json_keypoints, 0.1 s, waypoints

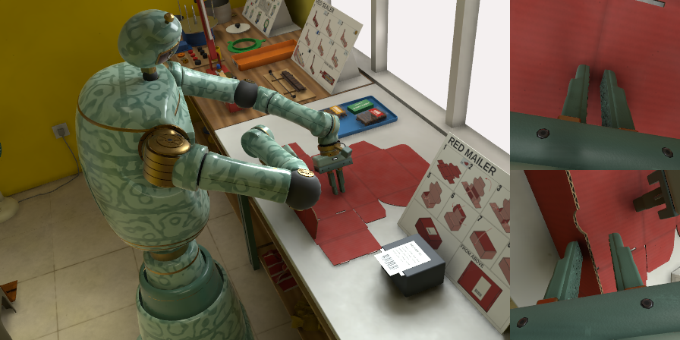R 416 -45 873, 47 5 -88, 87 9 48, 29. L 551 -35 798, 4 -36 -93, -100 -9 -1, 13. Base. Camera 109 -1281 1845, 12 81 -58, 96 -24 -13
{"right": {"points": [359.0, -51.4, 978.0, 394.6, -47.1, 860.9, 437.3, -42.8, 884.2]}, "left": {"points": [546.8, 8.1, 909.4, 534.7, -36.6, 797.4, 568.0, -33.6, 797.6]}, "base": [0.0, 0.0, 0.000]}

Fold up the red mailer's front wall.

{"right": {"points": [380.8, -49.6, 963.4, 417.7, -45.3, 846.8, 459.2, -41.1, 869.8]}, "left": {"points": [545.4, 7.5, 899.4, 531.9, -36.6, 787.3, 566.1, -33.5, 787.3]}, "base": [-0.3, 0.0, 0.000]}
